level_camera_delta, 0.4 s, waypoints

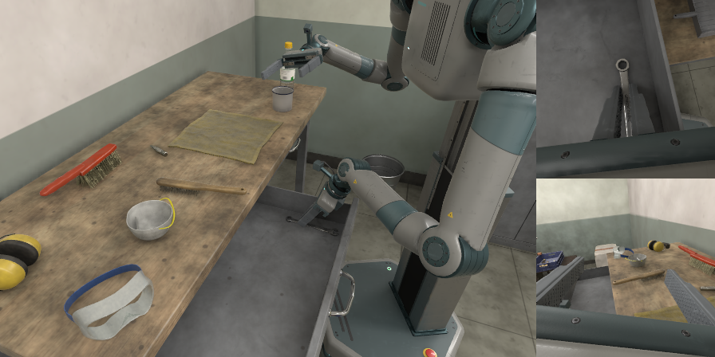R 49 377 1111, -51 9 -86, -82 24 51, 128. L 121 768 860, -46 87 19, 39 0 92, 12. Camera 1532, 0 58 82, 100 -1 0

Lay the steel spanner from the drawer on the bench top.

R500500500500500500500 L500488499500500500488
